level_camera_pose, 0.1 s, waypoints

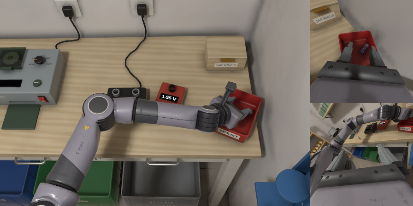R 132 670 89, -61 31 73, 77 43 46, 94. L 225 871 493, 59 62 52, 67 -1 -74, 50. Camera 956, -4 86 51, 100 5 0
R533667272439531573577543546094 L556718373559562552567499426050

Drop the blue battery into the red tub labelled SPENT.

L547700365
